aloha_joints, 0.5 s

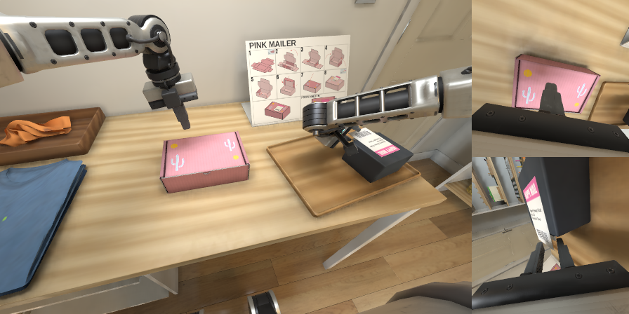R joints 102 51 -131 100 -134 98 44, 470 -462 885, 17 -85 -50, -10 49 -87, 26. L joints 104 10 -108 61 -65 77 47, 547 28 942, 1 -14 -99, 0 -99 14, 0. Torso joints 356. Base. Head -13 46. Camera 119 -17 1230, 68 -15 -72, -22 -98 0
[1.818, 0.177, -1.893, 1.069, -1.134, 1.348, 0.816, 0.00, 1.786, 0.892, -2.279, 1.739, -2.332, 1.719, 0.769, 0.24, 0.356, 0.000, 0.000, 0.000, -0.219, 0.798]

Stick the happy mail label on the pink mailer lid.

[1.818, 0.176, -1.892, 1.067, -1.134, 1.349, 0.815, 0.00, 1.848, 0.924, -2.267, 1.765, -2.322, 1.745, 0.711, 0.00, 0.356, 0.000, 0.000, 0.000, -0.218, 0.797]
